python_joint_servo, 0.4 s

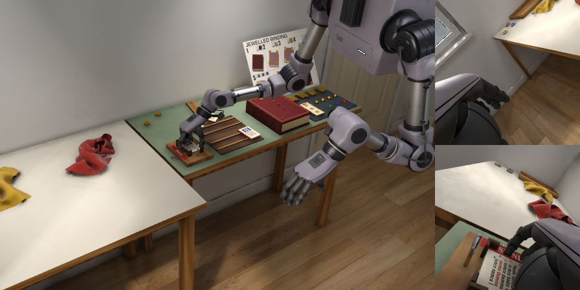R joints 3 12 80 33 -43 -16, 510 -311 26, 10 18 -98, 99 12 12, 37, tips 17 11 112, 24 82 120, 5 44 63, -12 43 55, -28 40 50. L joints -14 9 138 5 -87 6, 370 290 237, 0 0 -100, -100 0 0, 96, tips 15 12 123, 26 -105 124, 5 -106 125, -16 -106 122, -40 -102 103. Torso joints 677. Base. Camera 972 1117 1039, -31 -77 -55, -94 35 4
right.servo_j([0.061, 0.214, 1.400, 0.575, -0.747, -0.283])
right.gripper.move(0.037)
right.move_thumb(0.017, 0.011, 0.112)
right.move_index(0.024, 0.082, 0.120)
right.move_middle(0.005, 0.044, 0.063)
right.move_ring(-0.012, 0.043, 0.055)
right.move_little(-0.028, 0.040, 0.050)
left.servo_j([-0.243, 0.151, 2.408, 0.095, -1.513, 0.112])
left.gripper.move(0.096)
left.move_thumb(0.015, 0.012, 0.123)
left.move_index(0.026, -0.105, 0.124)
left.move_middle(0.005, -0.106, 0.125)
left.move_ring(-0.016, -0.106, 0.122)
left.move_little(-0.040, -0.102, 0.103)
torso.move(0.677)
base.move(0.000, 0.000, 0.000)

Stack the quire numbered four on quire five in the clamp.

right.servo_j([0.051, 0.211, 1.404, 0.579, -0.738, -0.285])
right.gripper.move(0.045)
right.move_thumb(0.016, 0.005, 0.120)
right.move_index(0.024, 0.084, 0.122)
left.servo_j([-0.247, 0.160, 2.412, 0.100, -1.515, 0.118])
torso.move(0.676)
